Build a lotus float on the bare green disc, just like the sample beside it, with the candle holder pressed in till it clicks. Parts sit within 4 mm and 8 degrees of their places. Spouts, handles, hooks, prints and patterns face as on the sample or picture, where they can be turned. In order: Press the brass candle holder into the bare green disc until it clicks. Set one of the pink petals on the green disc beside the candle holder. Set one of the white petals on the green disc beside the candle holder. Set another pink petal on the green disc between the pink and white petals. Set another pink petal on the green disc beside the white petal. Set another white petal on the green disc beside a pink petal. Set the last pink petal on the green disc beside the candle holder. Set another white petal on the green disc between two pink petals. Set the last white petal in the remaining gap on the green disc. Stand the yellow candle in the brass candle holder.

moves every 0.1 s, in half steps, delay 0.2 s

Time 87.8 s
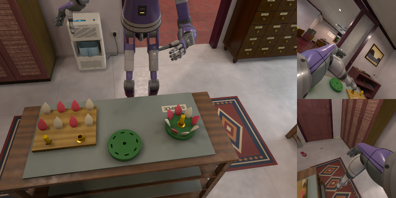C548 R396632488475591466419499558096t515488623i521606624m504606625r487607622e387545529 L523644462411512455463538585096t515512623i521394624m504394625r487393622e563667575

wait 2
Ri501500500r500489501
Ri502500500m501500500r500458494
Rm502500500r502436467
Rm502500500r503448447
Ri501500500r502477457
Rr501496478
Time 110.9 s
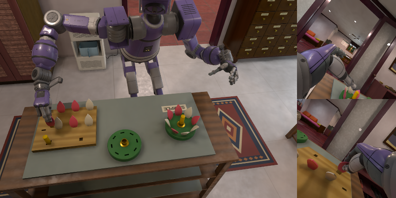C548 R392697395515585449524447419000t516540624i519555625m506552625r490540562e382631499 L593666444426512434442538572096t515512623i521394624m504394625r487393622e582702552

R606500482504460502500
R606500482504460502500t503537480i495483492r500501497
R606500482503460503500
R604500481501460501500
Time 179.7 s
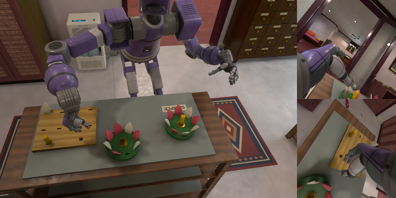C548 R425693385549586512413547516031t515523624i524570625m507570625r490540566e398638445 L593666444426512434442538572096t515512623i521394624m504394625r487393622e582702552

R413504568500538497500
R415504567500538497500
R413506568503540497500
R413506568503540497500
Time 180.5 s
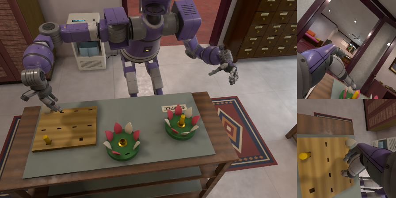C548 R388695412551584482439550561031t515523624i524570625m507570625r490540566e382635480 L593666444426512434442538572096t515512623i521394624m504394625r487393622e582702552

R422506563500538497500
R432504556499540499500
R445504547499540499500
R454504539499540499500
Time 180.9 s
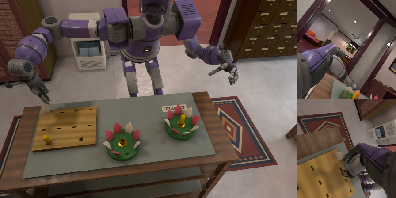C548 R372695425546583467460552575031t515523624i524570625m507570625r490540566e381634493 L593666444426512434442538572096t515512623i521394624m504394625r487393622e582702552

R469512525500538497500e502504523
R482520513500534500500e499512511
R494522503500524500500
R502520496500512500500
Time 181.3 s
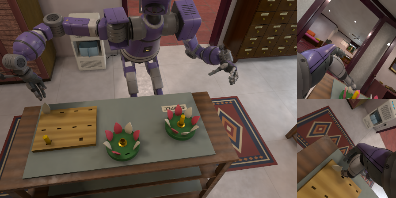C548 R364698430536582455483553583031t515523624i524570625m507570625r490540566e382635498 L593666444426512434442538572096t515512623i521394624m504394625r487393622e582702552

R502512496500504500500
hold
hold
R506514492500500500500t500503500i500498500m500498500
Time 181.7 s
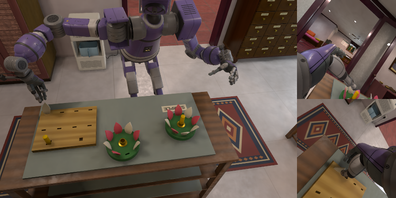C548 R364701430533582453488553584031t515523624i524570625m507570625r490540566e381635498 L593666444426512434442538572096t515512623i521394624m504394625r487393622e582702552

R512528484t500505500i500496500m500496500
R514534479t500505500i500496500m500496500
R514532482t500505500i500496500m500496500
R512528484t500504500i500496500m500496500
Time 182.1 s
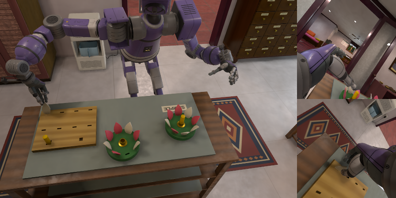C548 R366705427533582453488553584024t515528624i524566625m507566625r490540566e381636495 L593666444426512434442538572096t515512623i521394624m504394625r487393622e582702552

R508520488t500504500i500496500m500496500
R503510494t500504500i500495500m500495500
Rt500504500i500495500m500495500
Rt500504500i500495500m500495500
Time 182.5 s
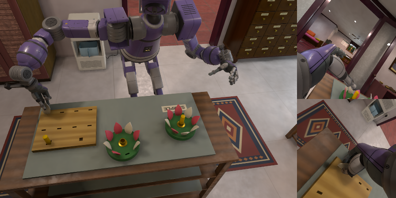C548 R368710424533582453488553584014t515532624i524561625m507561625r490540566e381636492 L593666444426512434442538572096t515512623i521394624m504394625r487393622e582702552

Rt500504500i500495500m500495500
Rt500505500i500495500m500495500
R500498500t499500500i500495500m500495500
R500490500i499495500m500495500
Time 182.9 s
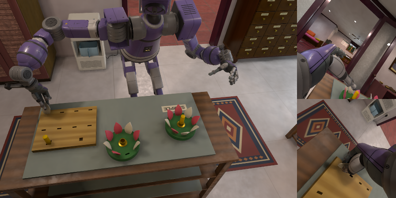C548 R368710424533582453488553584005t515536625i524555625m507555625r490540566e381636492 L593666444426512434442538572096t515512623i521394624m504394625r487393622e582702552

R500476500t501515495i498494498m499495497r500500499
R500452500500496500500t503530487i497489494m499490493r500500497e500502508
R501430499500488500500t505540479i496485491m498486490
R502418496500476500500t505536480r500500497
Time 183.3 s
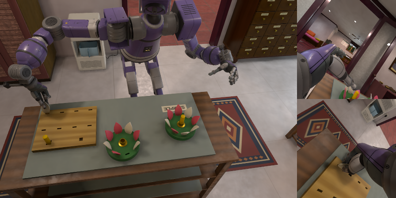C548 R368704424533582453487553584000t515538624i524553625m507553625r490540565e381636494 L593666444426512434442538572096t515512623i521394624m504394625r487393622e582702552

R503422494501466499500t505535481i495483492m497483490r500500497
R508440490503460500500t505534482m497482490
R513460488501458501500r500500497
R516482485500460500500
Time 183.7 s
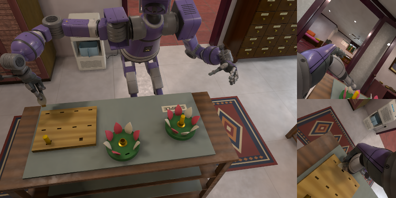C548 R369688424543582463469552579000t515539624i526552625m507554625r490540561e381634492 L593666444426512434442538572096t515512623i521394624m504394625r487393622e582702552

R521496484500460500500i493485492m498482489r500501497
R525500480501460501500
R529500479501460501500
R532500476501462501500t506535481i492486493m498481489r500501498
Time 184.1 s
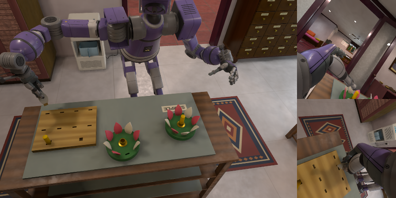C548 R374686421552583477446552566000t515539624i527551624m507554625r490541558e382633488 L593666444426512434442538572096t515512623i521394624m504394625r487393622e582702552

R537500475501462501500
R541500471501460501500
R547500468500460500500
R550500466500462500500
